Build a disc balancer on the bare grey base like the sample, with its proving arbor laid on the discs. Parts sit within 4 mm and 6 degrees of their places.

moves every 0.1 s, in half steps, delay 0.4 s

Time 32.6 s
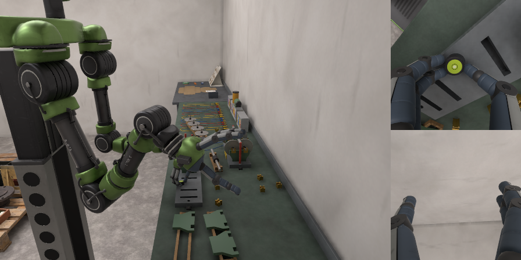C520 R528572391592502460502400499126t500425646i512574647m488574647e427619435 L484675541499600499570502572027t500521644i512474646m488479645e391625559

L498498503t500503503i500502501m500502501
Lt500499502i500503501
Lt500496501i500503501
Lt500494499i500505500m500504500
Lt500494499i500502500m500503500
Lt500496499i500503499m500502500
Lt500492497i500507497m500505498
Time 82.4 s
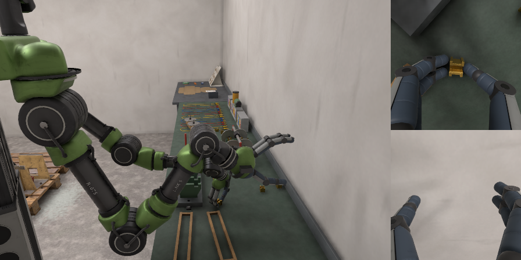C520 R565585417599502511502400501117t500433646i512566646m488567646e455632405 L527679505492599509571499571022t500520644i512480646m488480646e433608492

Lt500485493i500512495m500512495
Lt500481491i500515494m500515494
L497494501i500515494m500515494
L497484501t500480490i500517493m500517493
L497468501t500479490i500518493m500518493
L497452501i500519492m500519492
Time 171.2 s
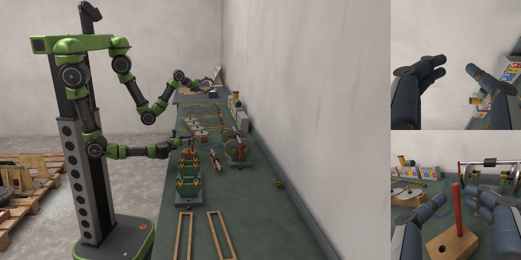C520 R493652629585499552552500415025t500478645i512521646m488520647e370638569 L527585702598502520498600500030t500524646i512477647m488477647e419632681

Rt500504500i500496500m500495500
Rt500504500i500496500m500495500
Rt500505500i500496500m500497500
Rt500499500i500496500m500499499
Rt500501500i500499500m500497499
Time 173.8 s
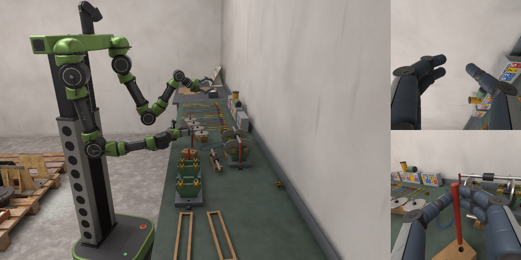C520 R493636628585499552552500415006t500488645i512512646m488511647e369638569 L528586703597502524499600495033t500526646i512476647m488476647e418633680

R498432363501518498500 L526596527427424486500
R497446354501518498500 L527598528425422485500
R495458348501520498500 L527596528425422485500
R498468345500520500500 L528596531425424485500
R498474345500520500500 L527594533425424485500
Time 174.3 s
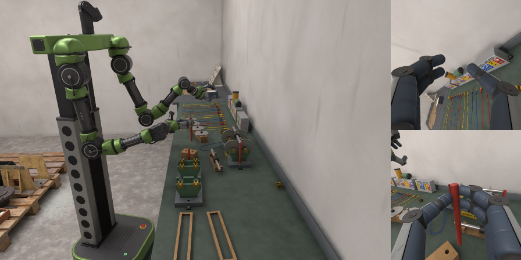C520 R493620613588500547547500412006t500488645i512512646m488511647e367638568 L532601708582511556514591461034t500526646i512475647m488475647e416633678

R499480343500520500500 L528594535425424485500
R499484343501520498500 L528596535425422485500
R497490342501520498500 L527596537423422484500
R497494342499520497500 L527596537423422484500
R497500342498522499500 L526594539424424483500
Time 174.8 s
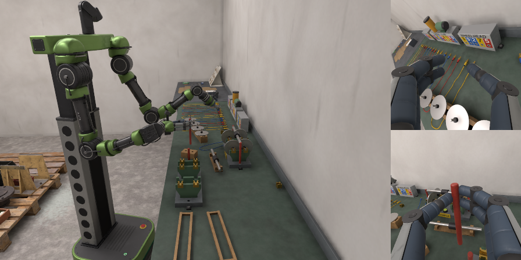C520 R492612580594500534534500406006t500488645i512512646m488511647e366638566 L537623715544544578552559438034t500526646i512475647m488475647e426629677

R499506343500522500500 L526594539426424484500
R499512343500522500500 L524594538426426484500
R499522343500520500500 L522588537431430487500
R498534347500520500500 L518578532438438486500
R498562363500518500500 L515560525452450490500
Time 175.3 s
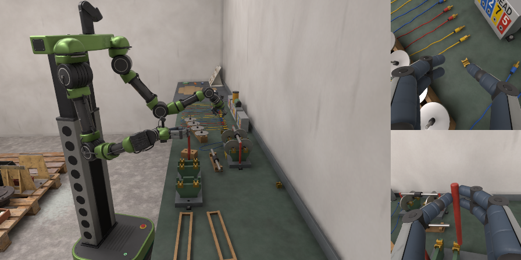C520 R492610546598499520520499402006t500488645i512512646m488511647e370638562 L543645722510581558588520457034t500526646i512475647m488475647e439621683

R498590387500514500500 L509542520466464491500
R497608419500510500500t500511496i500490496 L504522512480480495500
R497608447500508500500 L500510504
R498598473
R497584489
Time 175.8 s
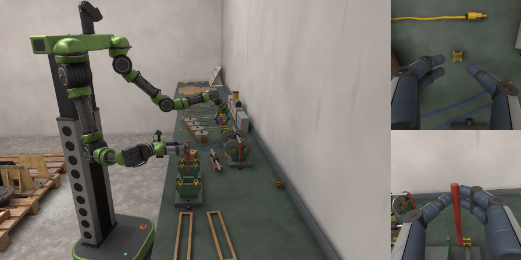C520 R492618515600499507507499400006t500488645i512512646m488511647e376636552 L548662728499598518600502498034t500526646i512475647m488475647e447613693

R497570498
R497558501
R497536501
hold
R498502499
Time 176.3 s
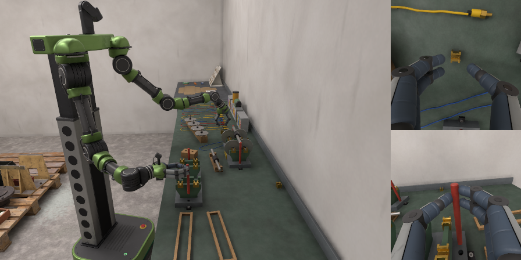C520 R491641505600499503503499400007t500487645i512511646m488511647e377635549 L548665729499599512600500504034t500526646i512475647m488475647e449611695

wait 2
R497502501
R497506501498500499500
R496508502
R497508501
R497508501
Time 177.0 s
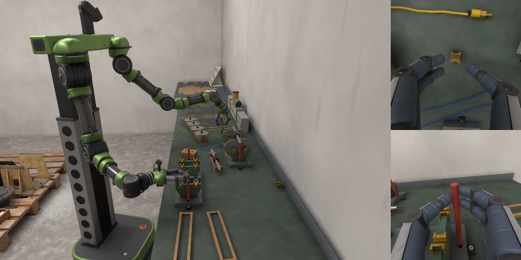C520 R491646505600499503503499400007t500487645i512511646m488511647e377635549 L548665729499599512600500504034t500526646i512475647m488475647e449611695

R498510499
hold
hold
hold
hold
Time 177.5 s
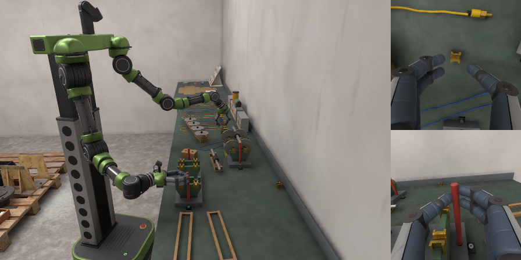C520 R491648505600499503503499400007t500487645i512511646m488511647e377635549 L548665729499599512600500504034t500526646i512475647m488475647e449611695

R497510501
R497520501t500509497i500492497m500492497
R497522501t500503499i500497499m500497499
Rt500499500i500501500m500501500
Rt500498500i500502500m500502500
Rt500497500i500503500m500503500
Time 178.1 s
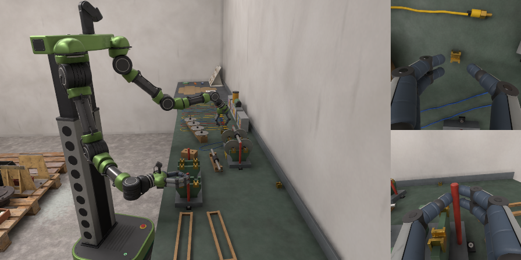C520 R491649505600499503503499400007t500487645i512511646m488511647e377635548 L548665729499599512600500504034t500526646i512475647m488475647e449611695

Rt500496500i500504500m500504500
Rt500493500i500507500m500508500
Rt500495500m500506500
hold
hold
